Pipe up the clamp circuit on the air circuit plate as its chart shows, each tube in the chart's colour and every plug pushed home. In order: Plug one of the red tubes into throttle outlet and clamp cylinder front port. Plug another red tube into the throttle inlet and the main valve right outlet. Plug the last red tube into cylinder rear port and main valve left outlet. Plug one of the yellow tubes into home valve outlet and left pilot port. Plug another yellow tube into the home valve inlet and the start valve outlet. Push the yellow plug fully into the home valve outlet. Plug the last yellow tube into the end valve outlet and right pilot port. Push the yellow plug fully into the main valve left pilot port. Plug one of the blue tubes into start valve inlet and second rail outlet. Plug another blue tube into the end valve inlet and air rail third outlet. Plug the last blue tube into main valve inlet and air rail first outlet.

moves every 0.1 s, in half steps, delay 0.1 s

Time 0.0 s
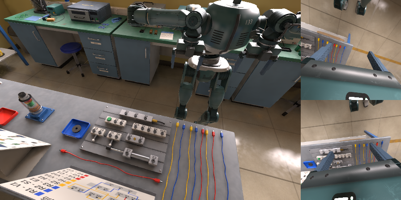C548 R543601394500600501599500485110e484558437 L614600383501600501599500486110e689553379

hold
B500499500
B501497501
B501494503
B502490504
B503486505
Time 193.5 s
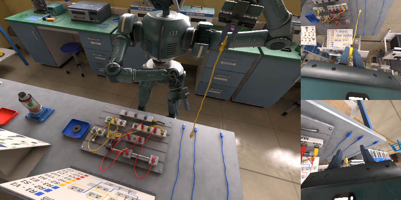C548 R547655366532577444587500550056e455612397 L561558361463577448582500442014e638565400

hold
hold
hold
hold
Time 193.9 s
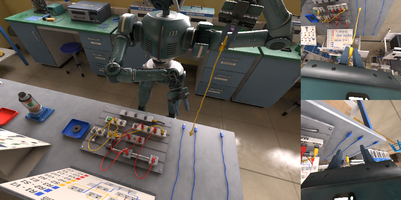C548 R547655366531577444587500550056e455612397 L561558361463577448582500442014e638565400

hold
hold
hold
hold
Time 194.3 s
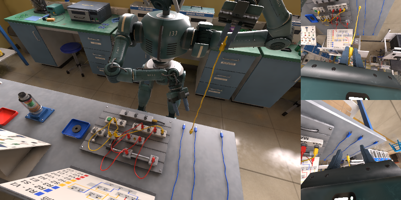C548 R547655366531577444587500550056e455612397 L561558361463577448582500442014e638565400

hold
hold
hold
hold
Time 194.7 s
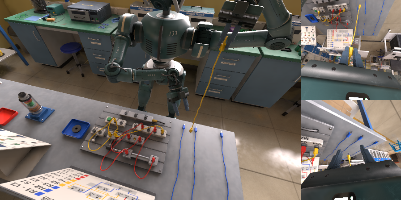C548 R547655366531577444587500550056e455612397 L561558361463577448582500442014e638565400

hold
hold
hold
hold
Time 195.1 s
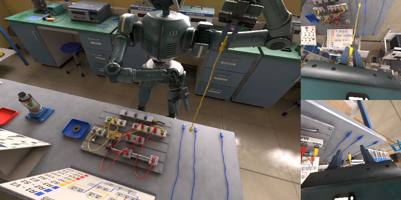C548 R547655366532577444587500550056e455612397 L561558361463577448582500442014e638565400

hold
hold
hold
hold
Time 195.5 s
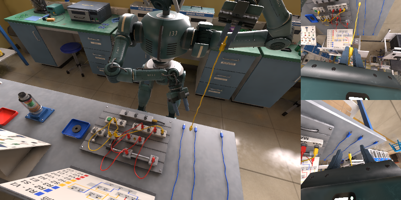C548 R547655366532577444587500550056e455612397 L561558361463577448582500442014e638565400

hold
hold
hold
hold
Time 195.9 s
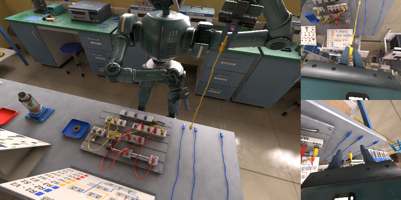C548 R547655366532577444587500550056e455612397 L561558361463577448582500442014e638565400

hold
hold
hold
hold
